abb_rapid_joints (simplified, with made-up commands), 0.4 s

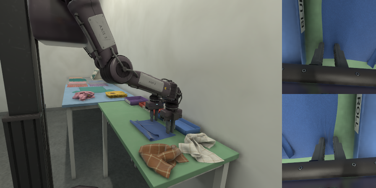R joints 22 2 -14 54 -24 -73 -53, 527 -143 13, 0 0 -100, 100 -1 0, 17. L joints 32 -5 -29 38 -28 -67 -37, 532 33 13, 0 0 -100, -100 0 0, 21. Torso joints 871. Base. Camera 58 -721 365, 43 88 -21, 90 -44 3
T_ROB_R: MoveAbsJ [21.7,2.1,-14.2,53.9,-24.3,-72.8,-53.4], v10, fine, tool0;
T_ROB_R: g_MoveTo 16.7;
T_ROB_L: MoveAbsJ [32.4,-5.3,-28.7,38.4,-28.2,-66.5,-36.7], v10, fine, tool0;
T_ROB_L: g_MoveTo 20.8;
Set_torso [870.9];
Set_base [0.0,0.0,0.0];

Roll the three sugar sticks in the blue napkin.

T_ROB_R: MoveAbsJ [20.7,2.3,-14.0,55.0,-24.7,-73.0,-53.3], v20, fine, tool0;
T_ROB_R: g_MoveTo 7.4;
T_ROB_L: MoveAbsJ [31.2,-4.8,-29.0,40.2,-28.6,-66.9,-36.2], v20, fine, tool0;
T_ROB_L: g_MoveTo 5.7;
